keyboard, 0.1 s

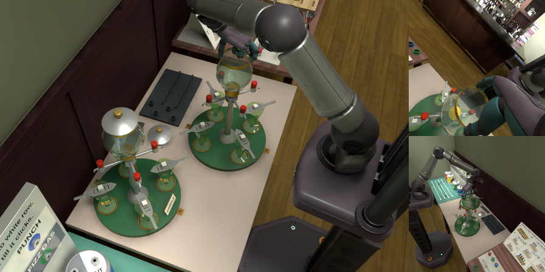R 119 884 959, 0 100 0, 100 0 -10, 83, tips 12 -1 124, 25 96 126, 8 97 126, -10 43 56, -22 42 51. Base. Camera 1335, 2 81 59, 100 -2 0

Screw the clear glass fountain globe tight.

> thumb -1 -4 0 index 0 3 0 middle 0 3 0
